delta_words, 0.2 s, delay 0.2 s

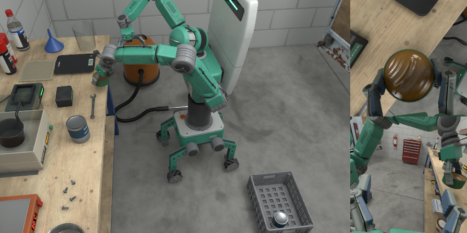R -231 969 1404, 28 9 -95, -96 10 -28, 116. L -376 1025 1203, -40 87 28, 59 0 81, 79. Base. Camera 1998, 0 74 68, 100 0 0

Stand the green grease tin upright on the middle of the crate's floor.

R right 1 near 2 tipaway 0 L right 1 up 1 near 2 tipaway 0 close 9 B398533616
